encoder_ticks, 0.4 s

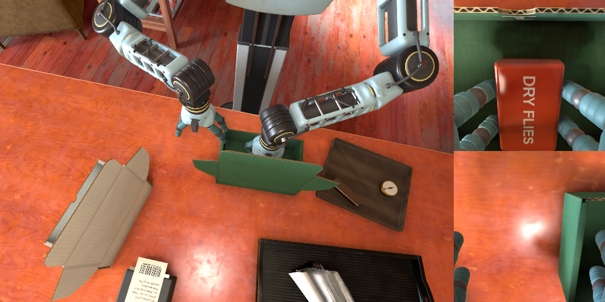R joints 48 39 -57 110 61 -102 -32, 435 -150 125, 1 0 -100, 0 100 0, 112, tips 19 -66 131, 19 66 131, -19 66 131, -19 -66 131. L joints 65 20 -85 84 67 -84 -26, 467 40 60, 0 0 -100, 1 100 0, 50, tips 19 32 131, 19 -33 131, -19 -34 131, -19 32 131. Torso joints 848. Base. Camera 743 -41 744, -39 -4 -92, -15 99 2
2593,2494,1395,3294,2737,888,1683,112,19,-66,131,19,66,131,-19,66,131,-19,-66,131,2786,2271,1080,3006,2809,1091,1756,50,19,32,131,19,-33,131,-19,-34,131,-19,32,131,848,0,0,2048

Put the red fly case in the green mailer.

2591,2494,1394,3294,2736,890,1682,112,19,-66,131,19,66,131,-19,66,131,-19,-66,131,2758,2257,1045,2959,2785,1150,1745,35,19,21,129,19,-16,127,-19,-16,128,-19,16,127,849,0,0,2048
